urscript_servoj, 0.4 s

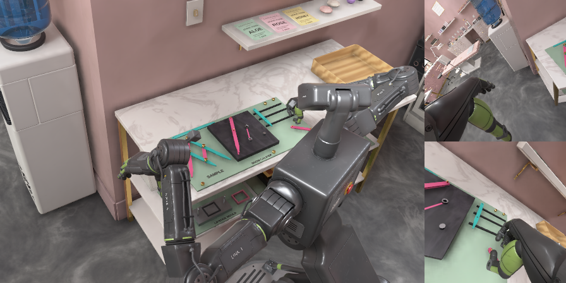R joints 47 109 -73 136 39 -53 85, 316 -448 77, 1 0 -100, 86 -51 1, 11, tips 17 28 106, 18 65 107, 7 43 74, -10 40 66, -21 39 59. L joints 6 95 38 121 97 -94 34, 343 373 357, 0 0 -100, -100 0 0, 96, tips 15 12 123, 21 -106 124, 4 -106 125, -13 -107 122, -28 -104 102. Torso joints 362. Base. Camera -244 932 1289, 41 -60 -69, -78 -62 7
servoj([0.8249, 1.8985, -1.2732, 2.3704, 0.6838, -0.9178, 1.4788]) # right
rq_move(226) # right
set_thumb([0.017, 0.028, 0.106]) # right
set_index([0.018, 0.065, 0.107]) # right
set_middle([0.007, 0.043, 0.074]) # right
set_ring([-0.010, 0.040, 0.066]) # right
set_little([-0.021, 0.039, 0.059]) # right
servoj([0.1059, 1.6563, 0.6701, 2.1092, 1.7009, -1.6433, 0.5922]) # left
rq_move(0) # left
set_thumb([0.015, 0.012, 0.123]) # left
set_index([0.021, -0.106, 0.124]) # left
set_middle([0.004, -0.106, 0.125]) # left
set_ring([-0.013, -0.107, 0.122]) # left
set_little([-0.028, -0.104, 0.102]) # left
set_torso([0.362])
set_base([0.000, 0.000, 0.0000])

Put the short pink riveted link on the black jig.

servoj([0.8218, 1.9226, -1.3557, 2.3565, 0.6175, -1.0335, 1.7473]) # right
rq_move(225) # right
set_thumb([0.018, 0.027, 0.106]) # right
set_index([0.018, 0.066, 0.107]) # right
set_middle([0.007, 0.043, 0.073]) # right
servoj([0.1054, 1.6558, 0.6696, 2.1103, 1.7000, -1.6427, 0.5927]) # left
set_base([0.000, 0.000, -0.0002])
